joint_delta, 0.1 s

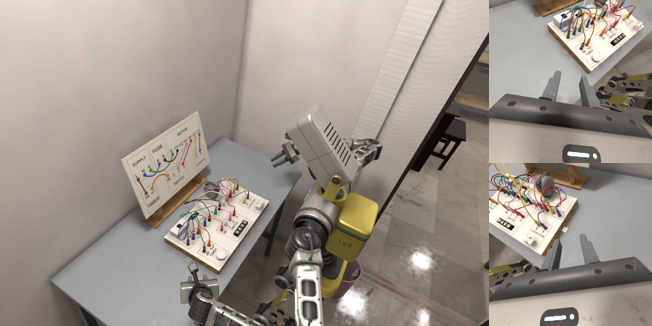R joints 105 111 -113 130 101 -40 -28, 364 -323 1016, 59 48 -65, 63 -78 0, 36. L joints 93 119 -102 117 130 -56 -69, 309 397 1018, 48 -58 -66, -77 -64 0, 36. Torso joints 452. Base. Camera 16 828 1960, 31 -71 -63, -86 -49 12

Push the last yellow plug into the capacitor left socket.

R528579515438637370283500 L500499499500500501500500
